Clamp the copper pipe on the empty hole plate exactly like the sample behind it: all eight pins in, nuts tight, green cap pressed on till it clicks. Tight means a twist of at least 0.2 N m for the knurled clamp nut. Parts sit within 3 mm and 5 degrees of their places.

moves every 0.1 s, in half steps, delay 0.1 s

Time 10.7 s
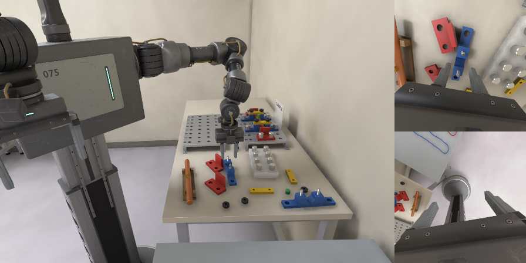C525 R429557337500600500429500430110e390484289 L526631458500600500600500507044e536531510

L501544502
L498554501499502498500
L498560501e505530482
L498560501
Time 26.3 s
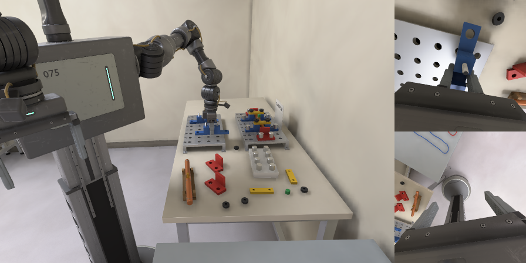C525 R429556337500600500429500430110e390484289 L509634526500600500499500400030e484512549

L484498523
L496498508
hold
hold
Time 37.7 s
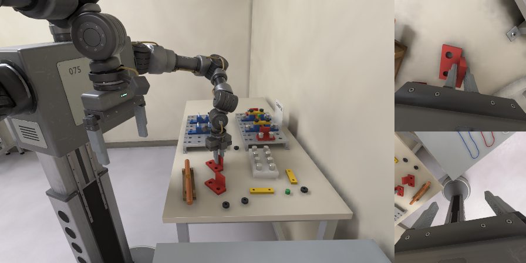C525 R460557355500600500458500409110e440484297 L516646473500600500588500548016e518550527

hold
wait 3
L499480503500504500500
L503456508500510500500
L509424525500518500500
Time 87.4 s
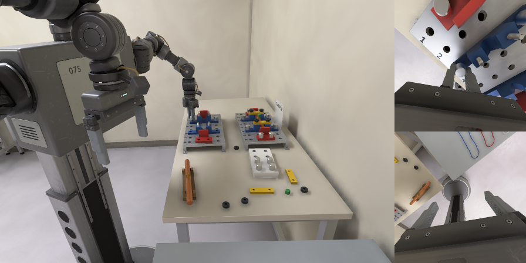C525 R460557355500600500458500409110e440484297 L482635577500600500558500418023e437522574

L500512500
hold
hold
hold
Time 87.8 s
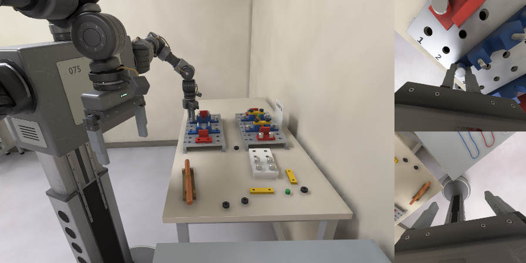C525 R460557355500600500458500409110e440484297 L482637577500600500558500418023e438523574

L500500500500500500515
L500500500500500500509
hold
hold
hold
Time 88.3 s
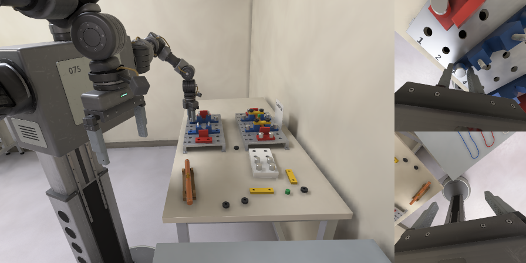C525 R460557355500600500458500409110e440484297 L482637578500600500558500418032e439523574

hold
L499490498
L499472498
L504454495e480480499
L508440487e477476498
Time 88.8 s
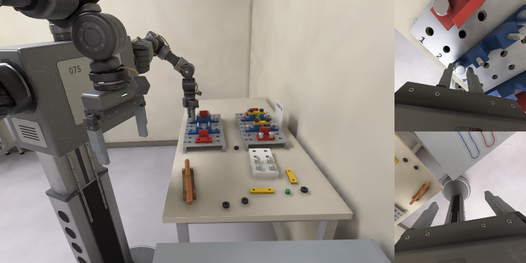C525 R460557355500600500458500409110e440484297 L482635577500600500558500418032e438522574

L525436465500500500503
L547444430
L568460400
L579478383e581514499
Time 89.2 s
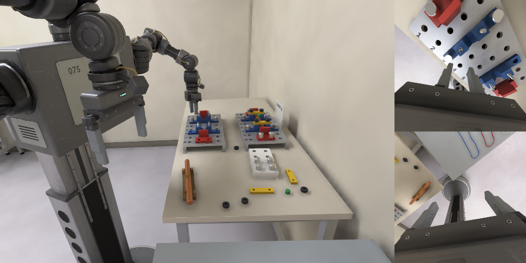C525 R459556355500600500458500409110e440484297 L487622570500600500558500418035e437518574

L584490377e598530495
L584496377
L583500378
L581502379
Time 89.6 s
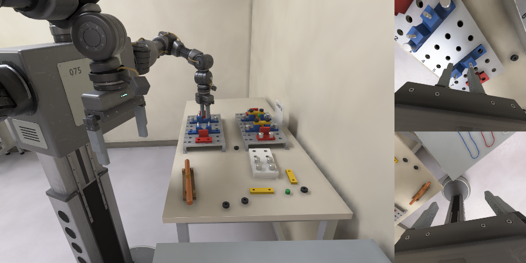C525 R460557355500600500458500409110e440484297 L505619543500600500558500418035e456522572

L581506379
L581508379
L584510377
L582512381e623530418
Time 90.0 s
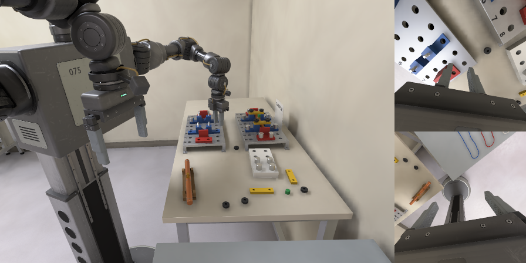C525 R460557355500600500458500409110e440484297 L522621518500600500558500418035e483529563

L581514379e617522408
L581514379e610514398
L581518377e604508388
L583520378e591502384
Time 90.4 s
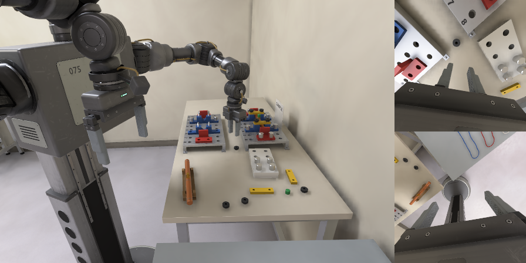C525 R460557355500600500458500409110e440484297 L538624494499600500558500418035e507535545

L578526386e581506379
L572534395
L558540414
L538540441
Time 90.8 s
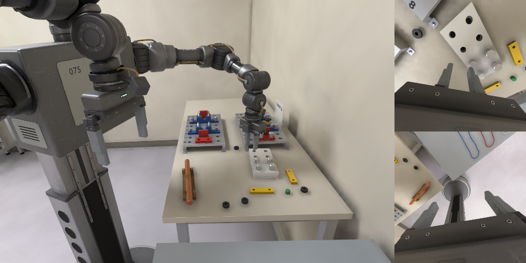C525 R460557354500600500458500409110e440484297 L554630471499600500558500418035e524536521

L521532470
L507518493
hold
hold
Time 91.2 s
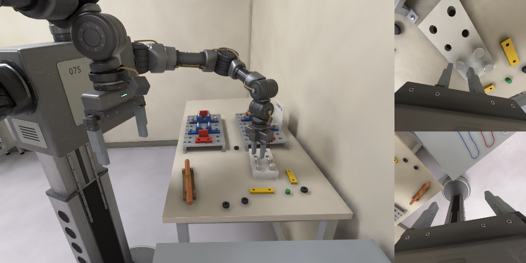C525 R460557354500600500458500409110e440484297 L558635465500600500558500418035e528540510

hold
L500514500
L500530500
L498538501
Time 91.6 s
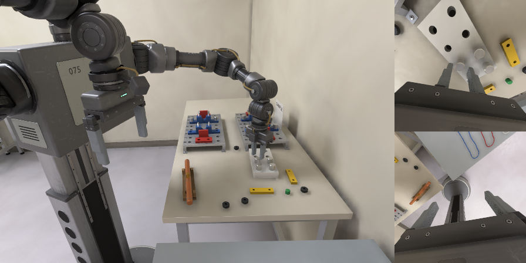C525 R459557354500600500458500409110e440484297 L558637465500600500558500418035e527541510

L498536501
L500522500
hold
hold
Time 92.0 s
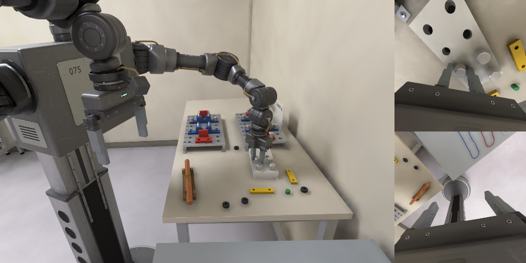C525 R460557355500600500458500409110e440484297 L558643465500600500558500418035e527545509

L499498498500500500465
hold
L500500500
hold
hold
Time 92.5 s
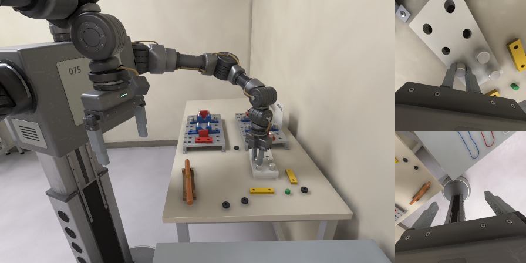C525 R459557355500600500458500409110e440484297 L558643465500600500558500418023e527545509

hold
L500482500
L498464501
L498448504
L493446512
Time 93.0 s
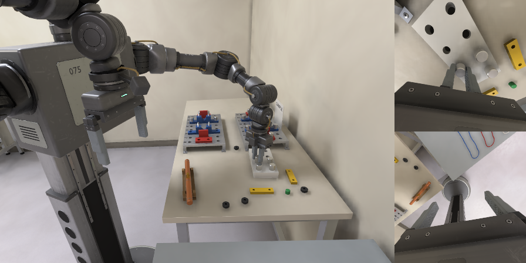C525 R460557355500600500458500409110e440484297 L558639465500600500558500418023e527543510

L479454538
L461468569
L446478600500500500500
L439482617e439480610
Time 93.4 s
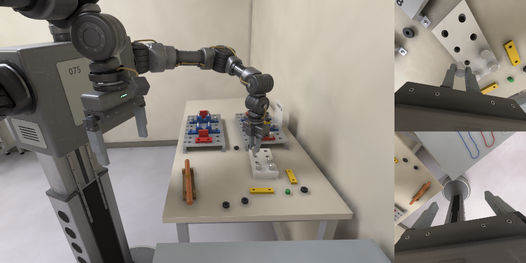C525 R460557354500600500458500409110e440484297 L555631470500600500558500418023e524538519

L434484625e425478615
L434486625e418478607
L435488622
L436488621
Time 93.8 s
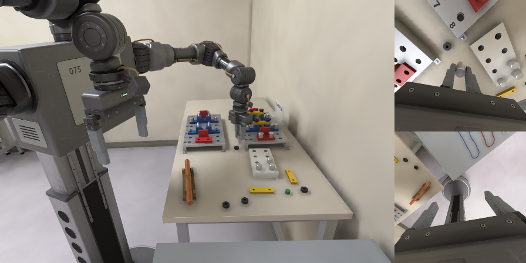C525 R460557355500600500458500409110e440484297 L541627497500600500558500418023e509534542

L433492623
L434494625
L437502618
L442508605
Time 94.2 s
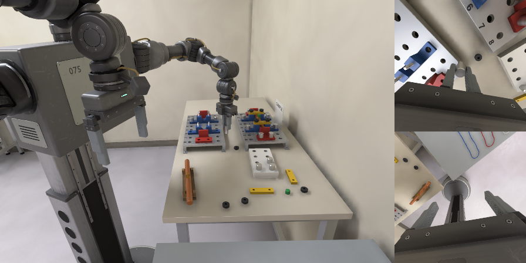C525 R460557355500600500458500409110e440484297 L528626522500600500558500418023e488531560

L457516576
L475520545
L492514520
hold
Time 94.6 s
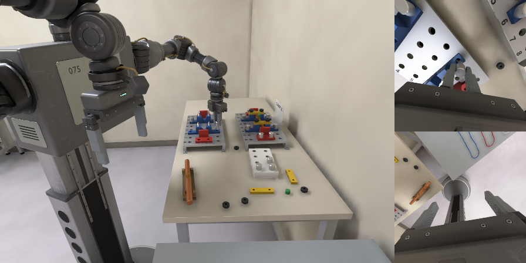C525 R459556355500600500458500409110e440484297 L519629539500600500558500418023e475528567

L500500500
hold
hold
L500502500
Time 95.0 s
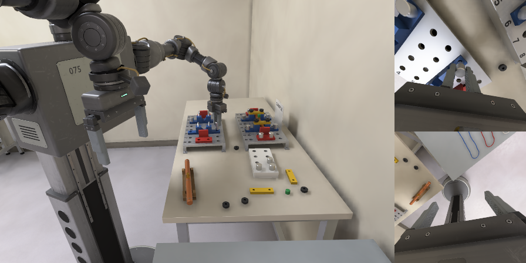C525 R460557355500600500458500409110e440484297 L519630540500600500558500418023e475528567

L500506500
L499510498
L499510498
L498510501
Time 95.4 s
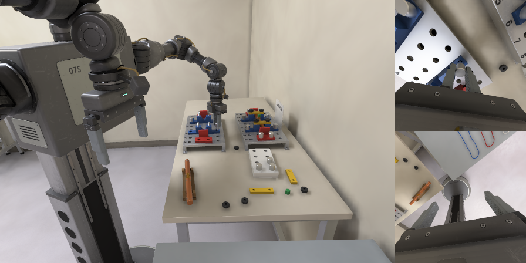C525 R460557355500600500458500409110e440484297 L519631540500600500558500418023e475528567

L500510500
L500512500
L499512498
L499512498
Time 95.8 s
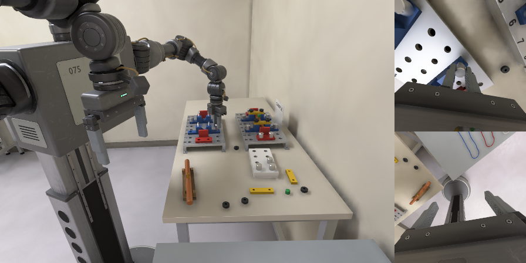C525 R459557355500600500458500409110e440484297 L519633540500600500558500418023e476529566

L500510500
L498510501
L498510501
hold
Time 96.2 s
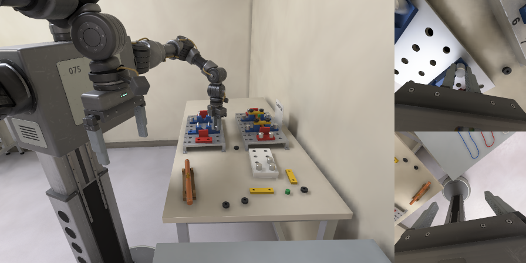C525 R460557354500600500458500409110e440484297 L519636539500600500558500418023e478529566

L500502500
hold
hold
L500500500500500500514
L500500500500500500509
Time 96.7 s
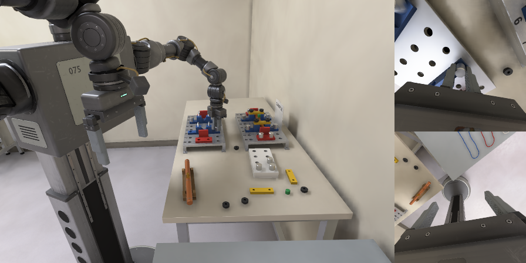C525 R460557355500600500458500409110e440484297 L519637539500600500558500418023e478529566

hold
hold
L500498500
L500484500
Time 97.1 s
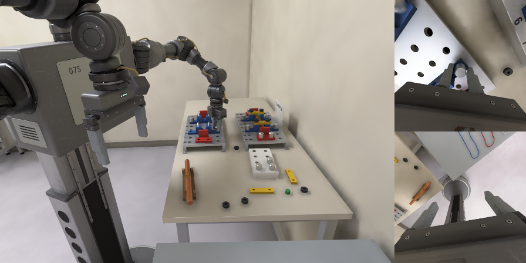C525 R460557355500600500458500409110e440484297 L519637540500600500558500418032e478529566

L500466500
L507454488
L515454476500500500503
L538468446
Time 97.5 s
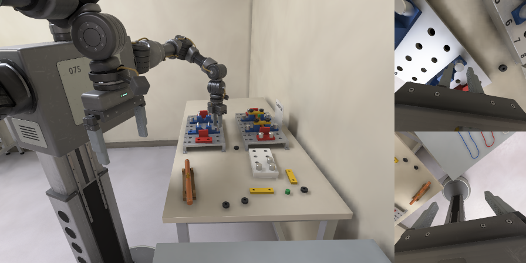C525 R460557355500600500458500409110e440484297 L519631539500600500558500418032e476528567

L559484415
L575500393
L581508384e611518429
L581512384
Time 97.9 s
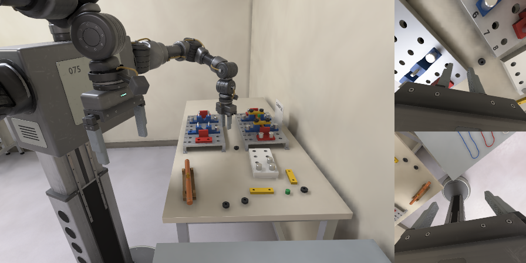C525 R459556355500600500458500409110e440484297 L530627524500600500558500418035e489531560

L581510384
L579516383
L580516382
L581518384
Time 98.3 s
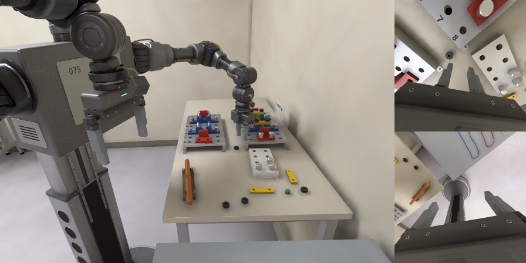C525 R459556355500600500458500409110e440484297 L546630500500600500558500418035e510535541

L581518384e573514378
L576516390
L570512399
L552510420
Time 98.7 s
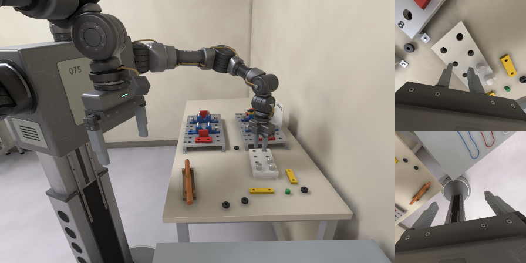C525 R460557354500600500458500409110e440484297 L565634474499600500558500418035e525538516

L537508447
L520504475
L507502493
hold
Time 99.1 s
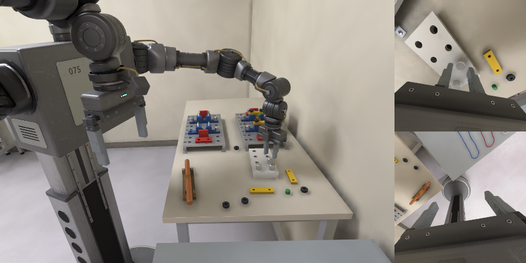C525 R460557354500600500458500409110e440484297 L571635464500600500558500418035e530541501

hold
hold
L500514500
L500530500
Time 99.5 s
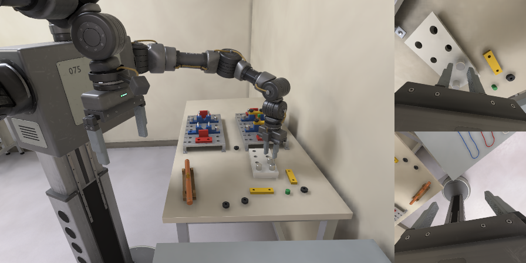C525 R459557355500600500458500409110e440484297 L571635464500600500558500418035e530541501

L498538501
L500534500
L498522501
hold
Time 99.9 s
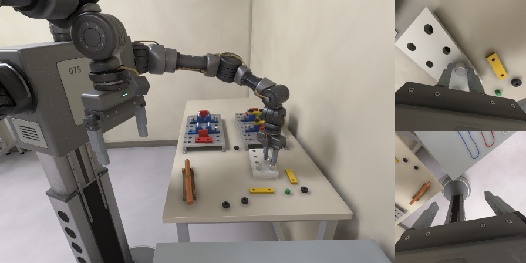C525 R460557355500600500458500409110e440484297 L571642464500600500558500418035e530545499

L500500500
L500500500500500500465
hold
hold
